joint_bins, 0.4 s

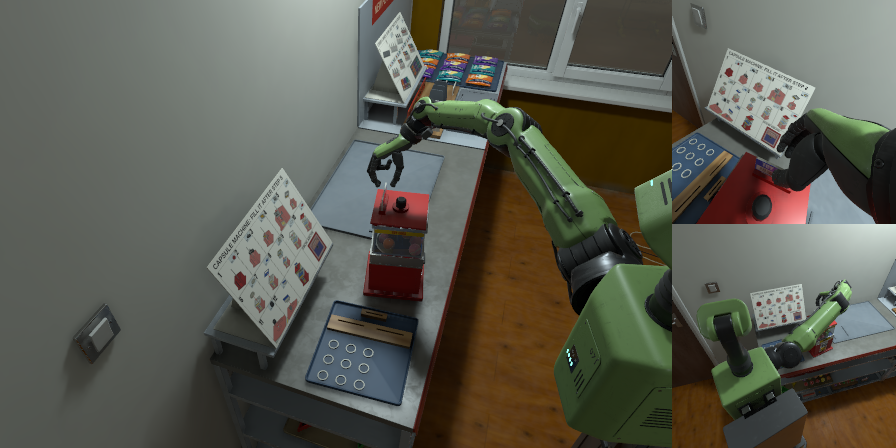R joints -49 108 42 61 122, 434 -647 389, -1 30 -95, 100 -6 -3, 26, tips 15 27 124, 24 68 125, 6 68 125, -10 41 66. Torso joints 864. Base. Camera 447 433 1210, 9 -73 -67, -99 -10 -2

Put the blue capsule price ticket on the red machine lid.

134 121 92 205 98 69 128 128 128 128 128 128 128 128 128 128 128 128 128 128 128 128
